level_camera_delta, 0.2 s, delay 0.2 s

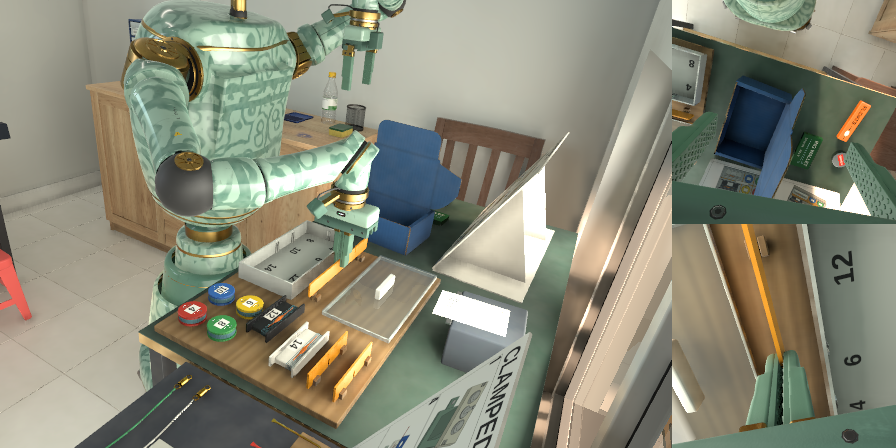R 56 463 797, 0 100 1, -87 0 49, 2. L 68 182 1142, 0 100 0, 43 0 90, 110. Camera 519, 4 44 90, 100 -10 0

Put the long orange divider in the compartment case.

R453453525500500500498 L500500500
